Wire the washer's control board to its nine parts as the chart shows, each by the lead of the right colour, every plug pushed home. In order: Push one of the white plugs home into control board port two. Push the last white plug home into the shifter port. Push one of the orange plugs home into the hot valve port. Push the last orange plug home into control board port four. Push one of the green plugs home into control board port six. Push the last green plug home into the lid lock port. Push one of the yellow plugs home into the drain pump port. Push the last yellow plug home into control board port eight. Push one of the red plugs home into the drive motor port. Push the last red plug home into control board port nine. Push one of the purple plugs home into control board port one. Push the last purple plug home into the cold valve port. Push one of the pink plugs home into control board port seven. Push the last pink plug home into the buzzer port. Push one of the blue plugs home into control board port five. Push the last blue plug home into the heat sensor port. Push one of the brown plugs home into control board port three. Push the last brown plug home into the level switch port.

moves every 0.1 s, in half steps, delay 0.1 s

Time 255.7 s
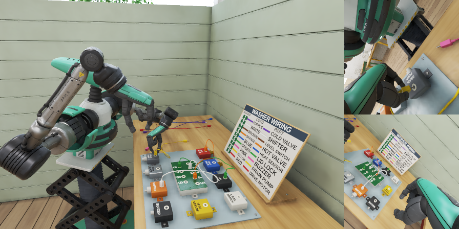C518 R478552386500600500592500540015t515526625i515568625m507544574r490540566l478539559e403567368 L477629488509591459598499519004t516468625i516443625m507455563r490457556l478458551e469611581

L499502506
L498500510
L498500512
L498500512t501491497i502509497
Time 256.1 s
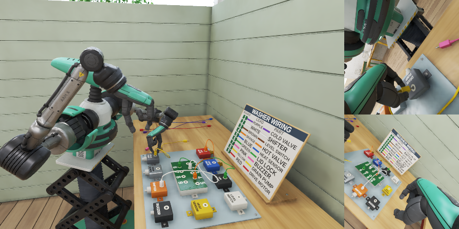C518 R478552386500600500592500540015t515526625i515568625m507544574r490540566l478539559e403567368 L477629489509591459598498519004t515468625i516443625m507455563r490457556l478458551e468611583

L498500512t501489497i502511496
L498500512t502488496i502512495
Lt502487496i502514495
Lt501492498i501509497m500500499
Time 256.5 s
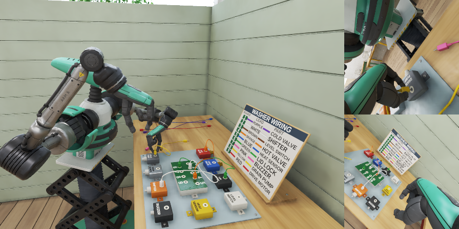C518 R478552386500600500592500540015t515526625i515568625m507544574r490540566l478539559e403567368 L476629491509591459598499519003t515467624i516443625m507455563r490457556l478458551e467611584

Lt501494498i501507498
Lm500501500
hold
Lt501492498m500500501
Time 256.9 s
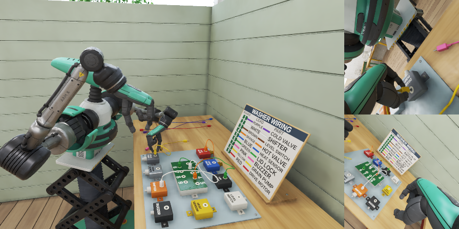C518 R478552386500600500592500540015t515526625i515568625m507544574r490540566l478539559e403567368 L476629491509591459598499519004t515468624i516443625m507455563r490457556l478458551e467611584

Li501508497
L502502500
Lt502492498m500500499
hold
